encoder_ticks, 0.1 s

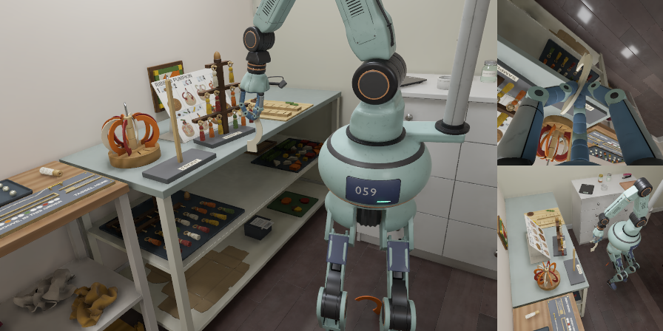R joints 105 15 130 17 29 -108, -129 -393 941, -6 -17 -98, 98 -20 -3, 1, tips 0 -11 146, 5 3 146, -7 3 146. Torso joints 239. Base. Camera 1022 -37 1283, -87 -29 -40, -29 96 -7
3247,2217,3524,2245,2375,818,1,0,-11,146,5,3,146,-7,3,146,239,0,0,2048

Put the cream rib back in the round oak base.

3251,2223,3524,2229,2365,826,7,0,9,133,-6,-14,135,2,-11,138,263,0,0,2048
